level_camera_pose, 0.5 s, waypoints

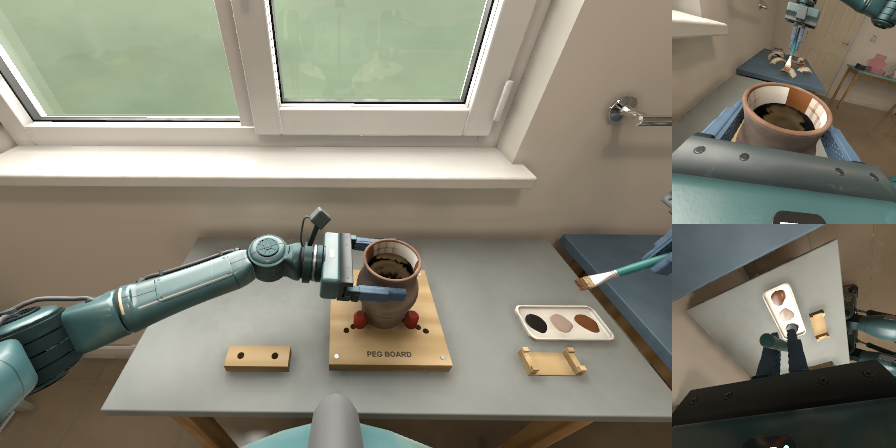R 499 325 297, -12 99 2, -16 0 -99, 11. L 96 368 320, 99 12 -1, -1 0 -100, 93. Base. Head 0 40. Camera 518, 0 64 77, 100 0 0
R625581324488599502484500401011 L524592330599512499499500400093 B500500500 E500500

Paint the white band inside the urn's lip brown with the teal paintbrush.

R647598323487599502483500401000 L524592330599512499499500400083 E499500
